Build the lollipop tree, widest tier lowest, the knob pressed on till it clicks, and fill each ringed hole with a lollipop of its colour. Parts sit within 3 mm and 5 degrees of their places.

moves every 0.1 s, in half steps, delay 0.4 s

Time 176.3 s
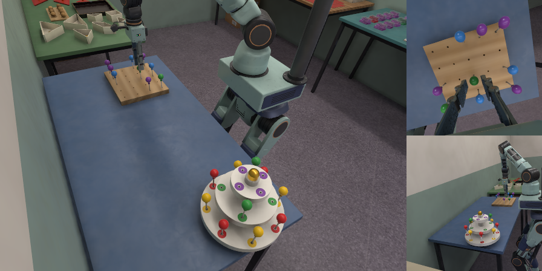C544 R437650519500600501452500588040e484523472

R500500500499500502481
hold
hold
hold
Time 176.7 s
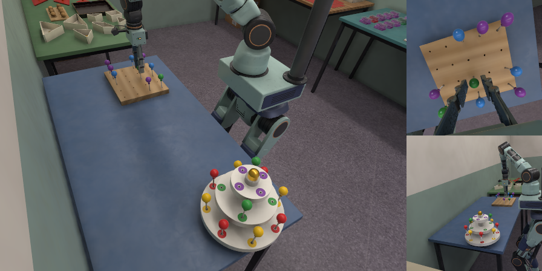C544 R437652519500600501452499588040e483524472

hold
hold
R500496500
R500476500
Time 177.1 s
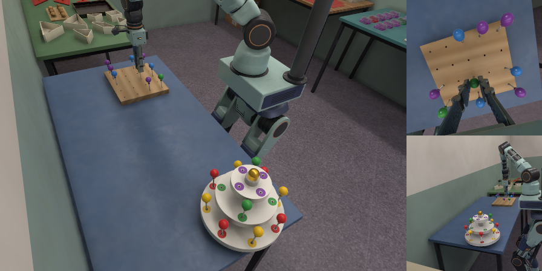C544 R437652519500600500452500588025e483523473

R501450498
R503426490500504500500
R506416477500510500500e539460464
R512418453500512500500
R517432430500510500500
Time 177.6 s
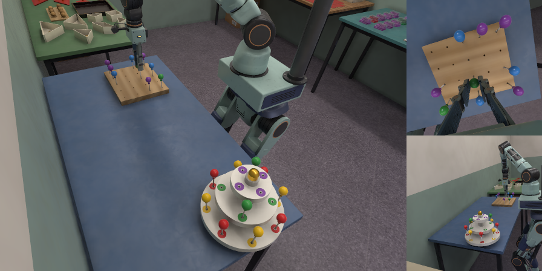C544 R437646519499600500452499588025e486520472

R523448413501510498500
R524464405500510497500
R527472399498508499500
R528476400498508499500
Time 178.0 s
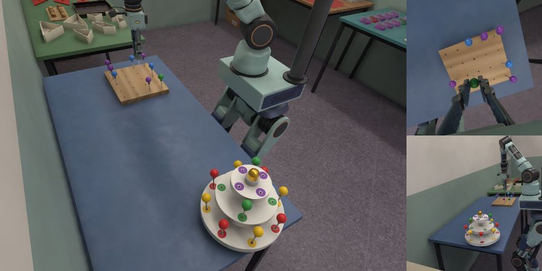C544 R439629510498600501459498591025e497510463

R528480400500508500500
R531484400500510500500e556478468
R535486400498510499500
R538486400498508499500
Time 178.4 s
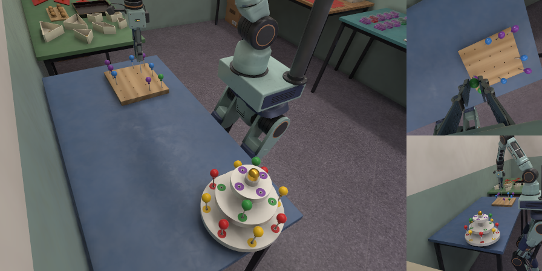C544 R445622488498600501466498594025e511502454

R541488403498508499500
R544490402500510500500
R547492405500510500500
R550494404497510500500
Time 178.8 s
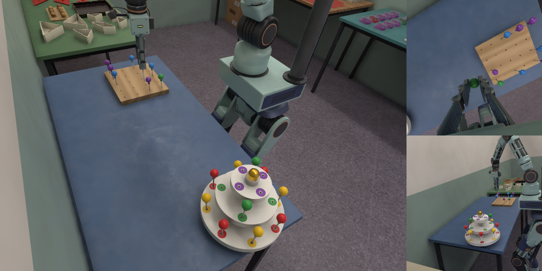C544 R452619466498600502472498596025e524497449

R552498408497510500500
R556500409498510499500
R558500408500510500500
R556500409500508500500
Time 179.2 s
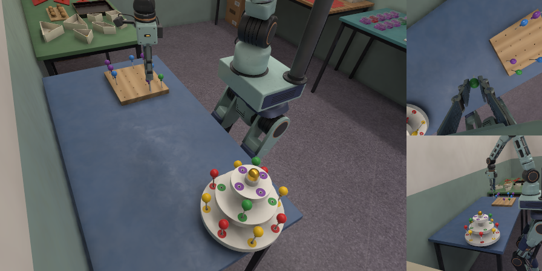C544 R463617445497600502479497598025e535494450

R556498409498508499500e523500487
R557500412498510499500
R556500409498510499500
R555500411500508500500
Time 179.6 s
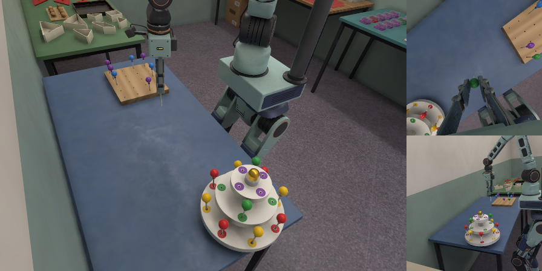C544 R475617425496600503486497599025e541493451

R557500412500508500500
R558500411498510499500
R555500411498510499500
R556500409499510502500
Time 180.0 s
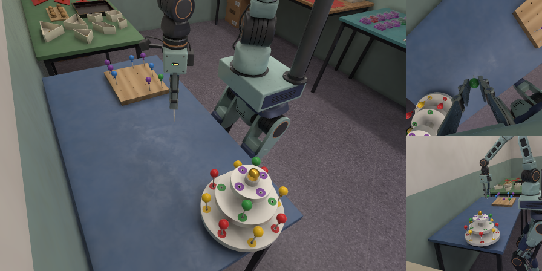C544 R488617405497600503493497600025e545494446

R556500409499508502500
R556500409498508499500e526518451
R556500409498508499500
R555500411500508500500
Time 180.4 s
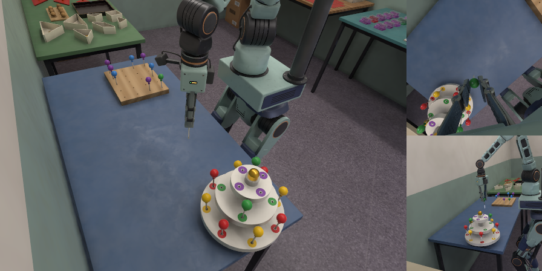C544 R500617385496600504501496600025e549496437

R555502414500508500500
R550508420498508499500
R536516442497508500500
R523522465497506500500
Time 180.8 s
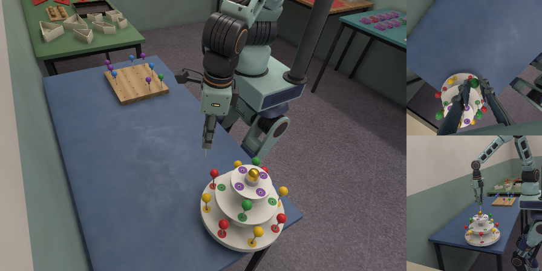C544 R513617365496600504507496600025e555501426

R510514485
R500504497500502500500
hold
hold
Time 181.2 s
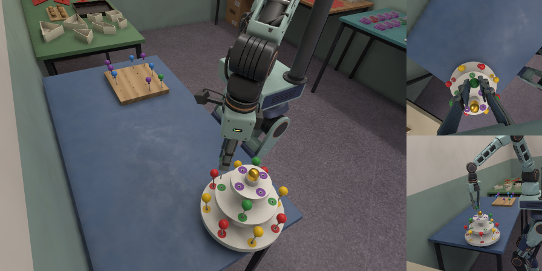C544 R521620352496600504512496599025e559506417

R500512500501500498500
R499524502
R500526500
R502520501498500499500
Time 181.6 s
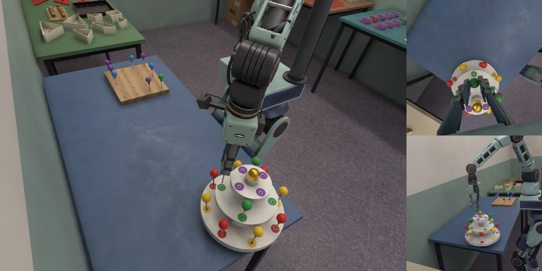C544 R521621351496600504513496599025e559507417

R500518500
R500520500
R500520500
R500518500
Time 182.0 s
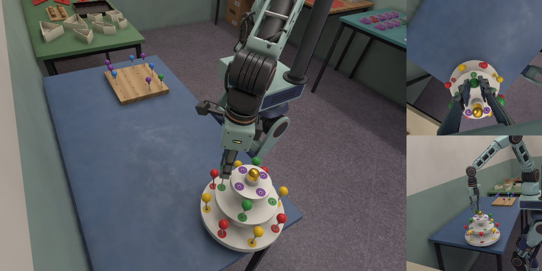C544 R522626352497600504513496599025e558508414

hold
hold
R500500500
hold
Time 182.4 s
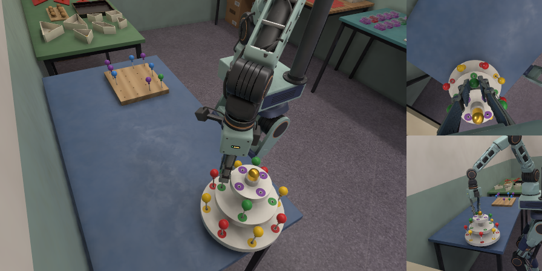C544 R522630352497600504513496599025e558510412

R500500500500500500515
R500500500
hold
hold
R500496500
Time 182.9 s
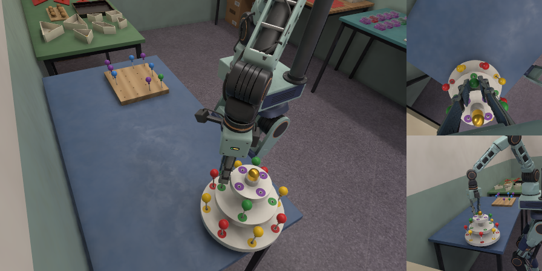C544 R521630352497600504513496599025e558510412

R500474500
R500448500
R494426511e504474537
R483418528
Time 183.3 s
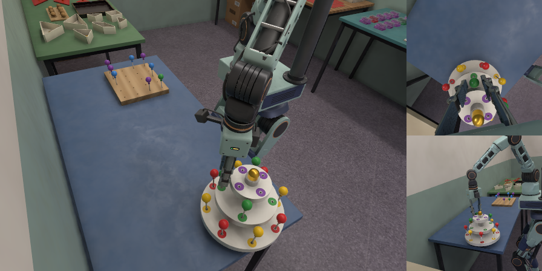C544 R521630352497600504513496599040e558510412

R468436556
R453464582
R448496592
R447514593501500498500
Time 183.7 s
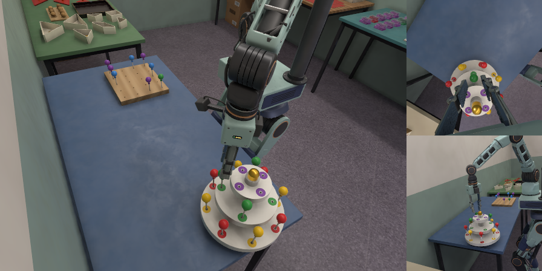C544 R520618353497600504513497599040e558504420

R447520596
R450520596500500500500
R452522597
R454522594500500500500
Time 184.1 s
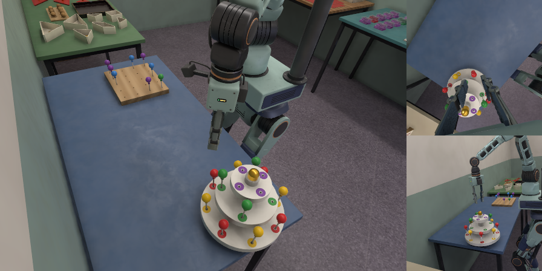C544 R510612371498600503513497599040e553497434

R454522596
R455522599
R456522601500500500500
R459522600
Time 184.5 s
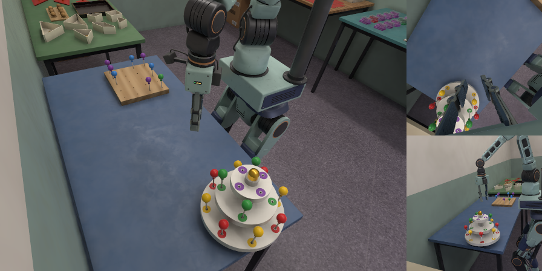C544 R499617392498600503513497599040e548494443

R460522599
R460522599
R462524603e482504496
R463522601500500500500e479506491
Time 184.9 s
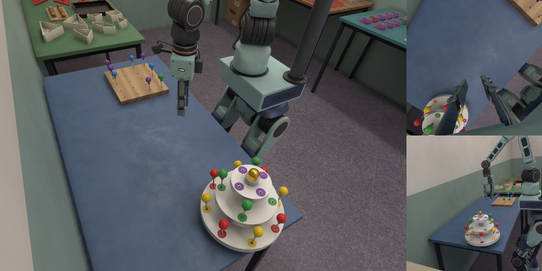C544 R489621414499600502513498599040e544493450

R465522600
R465522602
R467524606
R469524603
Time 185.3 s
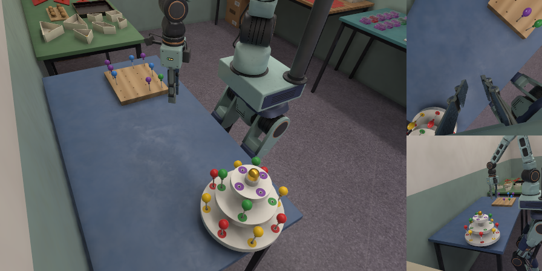C544 R481626436499600502513499599040e540493451

R471522604
R472522603
R473522606500500500500
R474522604
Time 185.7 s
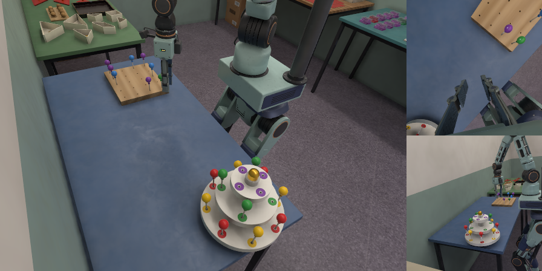C544 R474631459499600501513499599040e530496449

R477522604
R480520596
R485514577
R489510553
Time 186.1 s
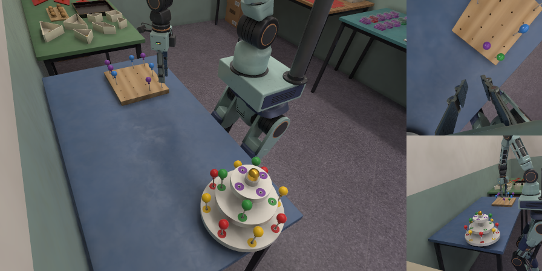C544 R468636482500600500513500599040e515500454

R493504525
R498502506
hold
hold
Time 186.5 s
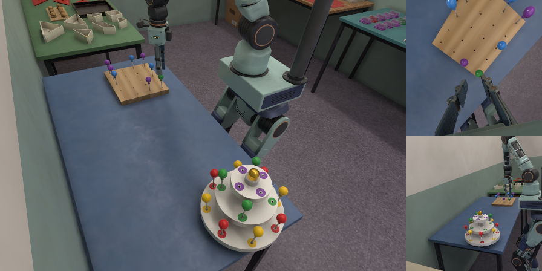C544 R464640501500600500513500599040e505505461

R500514500
R500528500
R500538500
R500540500e469520504
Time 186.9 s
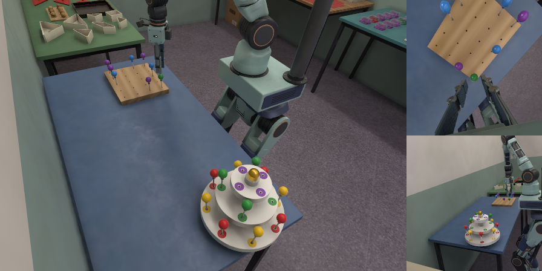C544 R463641503500600501513499599040e505505461

R500534500
R500526500
R502514501
hold
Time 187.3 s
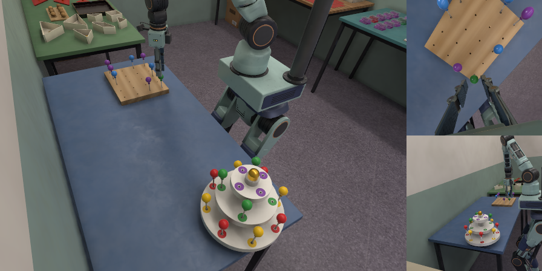C544 R463647503500600501513499599040e499508462

hold
R498498499500500500481
hold
R500500500
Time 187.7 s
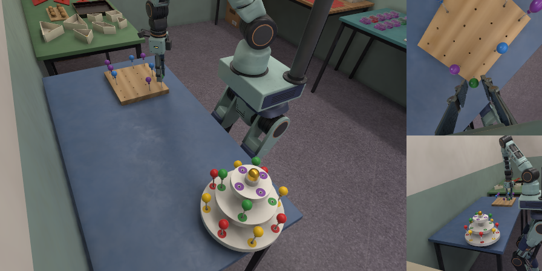C544 R463652503500600501513499599040e496510463

hold
R500496500
R500476500
R501454496
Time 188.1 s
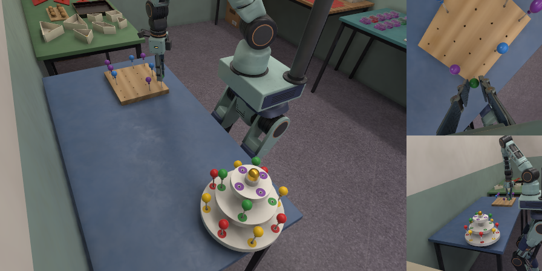C544 R463652503500600501513499599025e497510463

R504444475
R507444449
R510454423
R512464405
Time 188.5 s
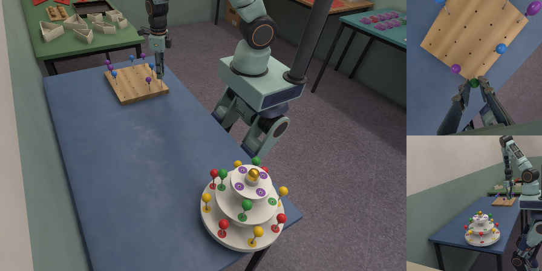C544 R463647503500600501513499599024e500507462

R513470396
R513472393
R513472396
R513472396e559484483
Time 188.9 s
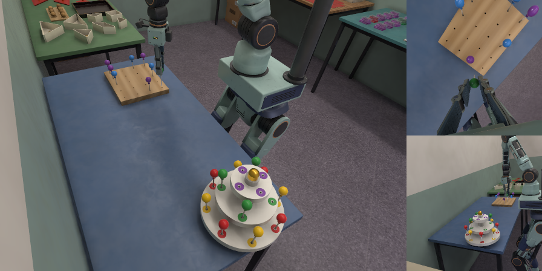C544 R465636487499600501513499599024e514500454

R513472396499500502500e553488488
R513472393
R513472393
R513470393
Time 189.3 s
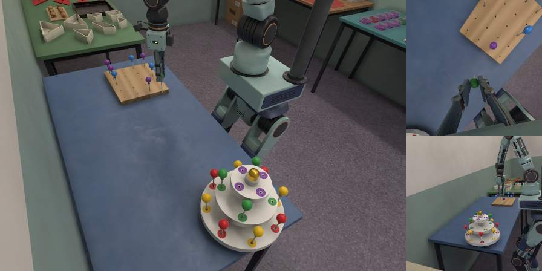C544 R468630464499600502513498599024e528496449

R516470396
R522470398
R528472400
R534470399
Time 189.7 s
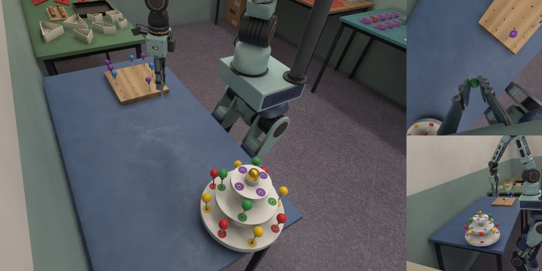C544 R471623441498600502513498599024e537494448

R542470405
R549470409
R558470413499498502500
R564470418
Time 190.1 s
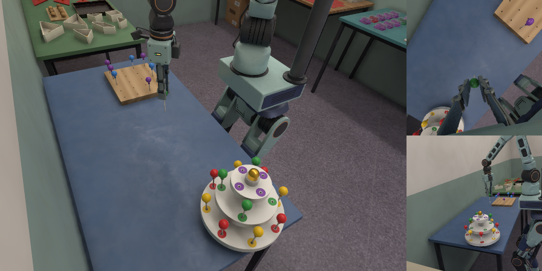C544 R477617418498600502513498599024e542494447

R572470422
R574470426e521500499
R577470428
R579472430
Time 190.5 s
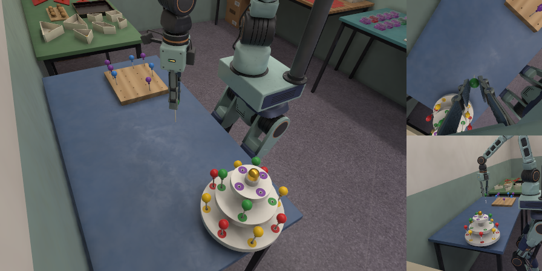C544 R490610399497600502512499599024e547493448

R579472430
R579472430
R579472432500500500500
R580470431
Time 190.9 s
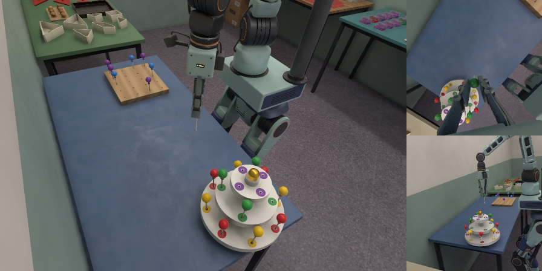C544 R507603383497600502513499599024e551493448

R580472431
R582472432
R582474432
R581478434
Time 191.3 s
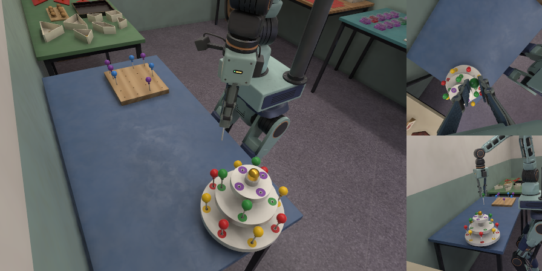C544 R524597368496600502513499599024e555494443

R582496432
R576522436
R558556449499500502500
R539586467
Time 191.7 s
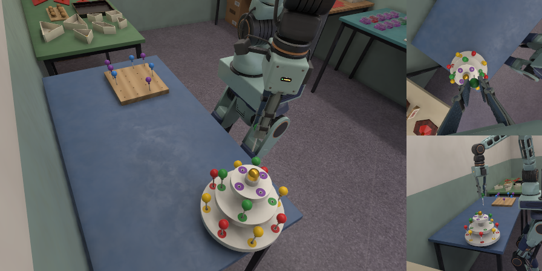C544 R542591353496600502513498599024e561497435

R520600485
R504600495
R497578500
R499554502
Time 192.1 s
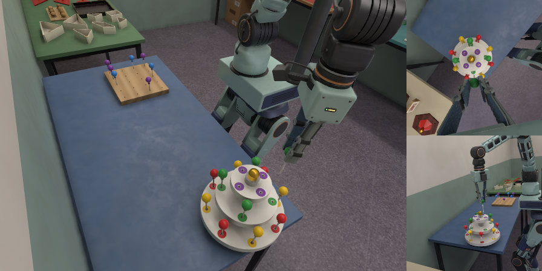C544 R556602342495600502513498599024e567504423

R499526502
hold
hold
hold
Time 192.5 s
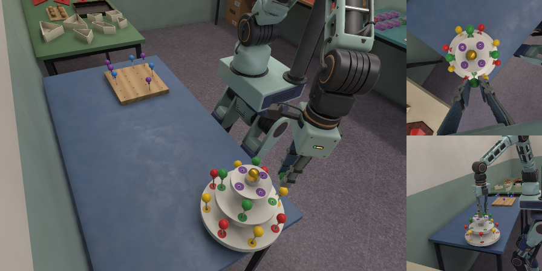C544 R556620341496600502513499599024e569508417

R500512500502502501500
R500524500503502500500
R501526498
R500520500
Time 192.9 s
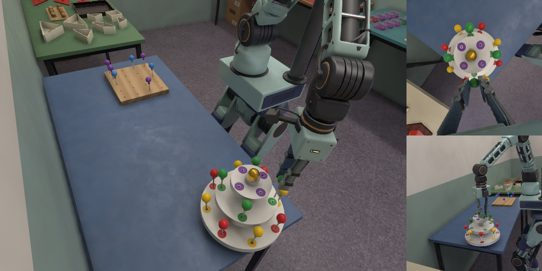C544 R556621341496600501512499599024e569508417

R500518500
R500520500
R500520500
R500518500
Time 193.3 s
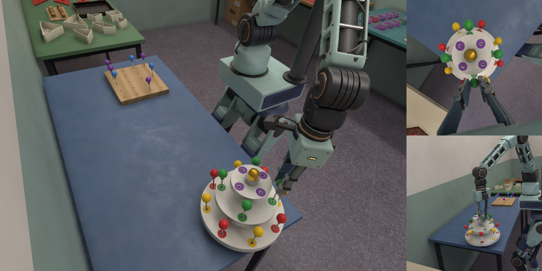C544 R556626341496600503513498599024e569510414

R500510500
hold
hold
hold
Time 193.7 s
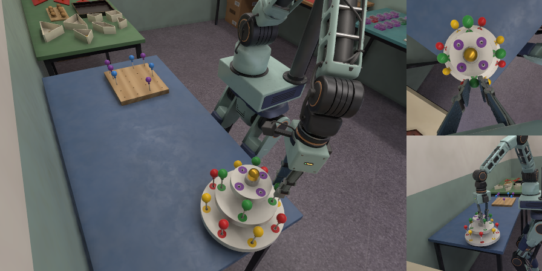C544 R556630341496600503513498599024e570511412

R500500500500500500516
hold
hold
hold
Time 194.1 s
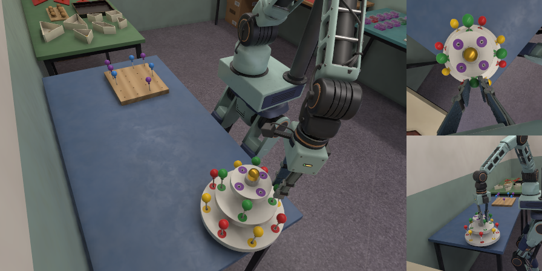C544 R556630341496600503513498599024e570512412

hold
hold
R500488500
R502462501
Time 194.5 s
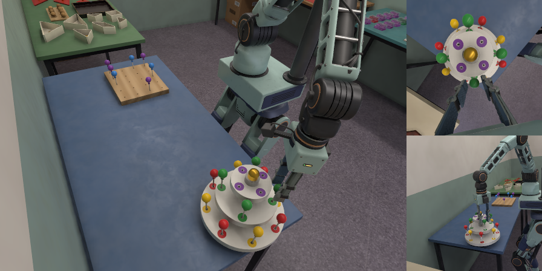C544 R556630341496600503513498599040e570512412

R496436505
R486416514
R467422532
R447444555
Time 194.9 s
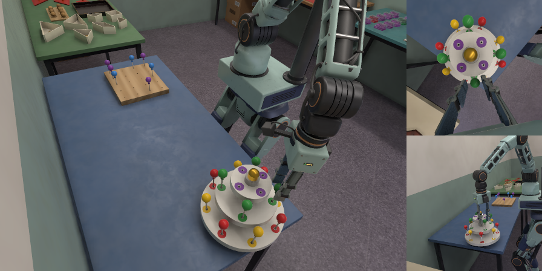C544 R556627341496600503513498599040e569510414

R431474571
R423496574501500498500
R422510576
R424514577500500500500
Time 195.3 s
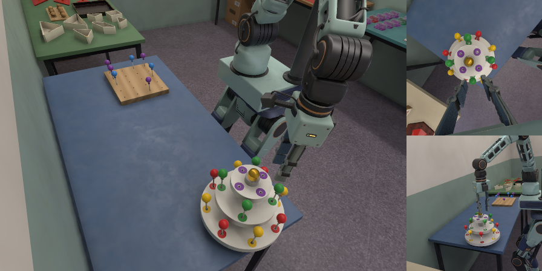C544 R549611348496600502513499599040e565502425

R425516576
R425516576
R425516573
R422516576
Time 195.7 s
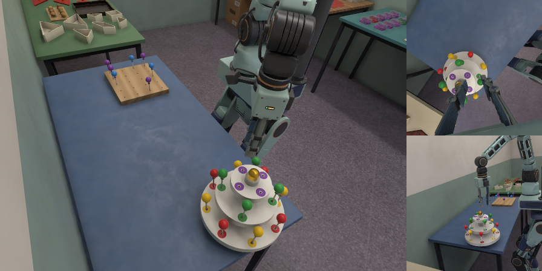C544 R532612365497600502513499599040e557496436

R425514576
R425514576
R426516574500500500500
R424516577
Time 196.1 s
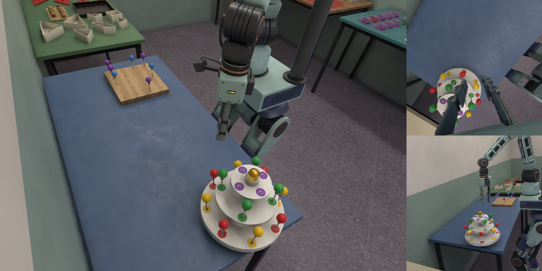C544 R515615382497600502513499599040e551494444

R425514576e486500499
R428516575e485502493
R428516575
R427516580
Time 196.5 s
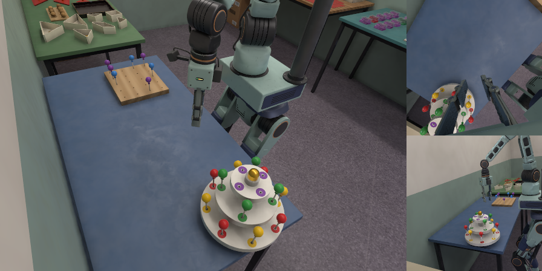C544 R499619399498600501513499599040e547493448

R428516581
R428516581
R431514581
R433514582500500500500
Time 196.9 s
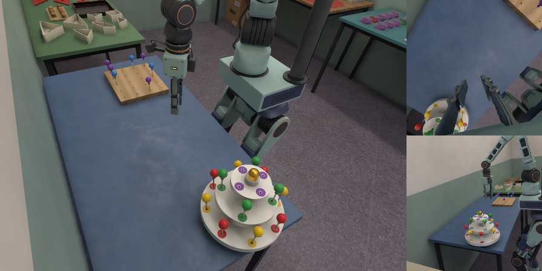C544 R483622416498600501513499599040e542494446

R434516583
R433516585
R433516585
R433516585
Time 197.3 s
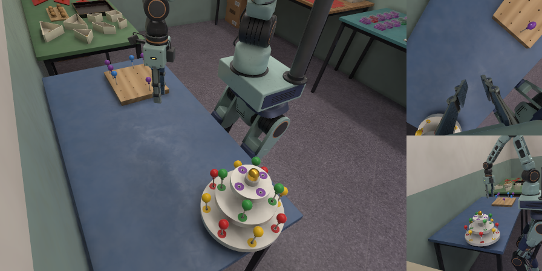C544 R467625434498600501513500599040e533496444

R433516585e434530499
R436516584
R436514584500500500500
R435514586
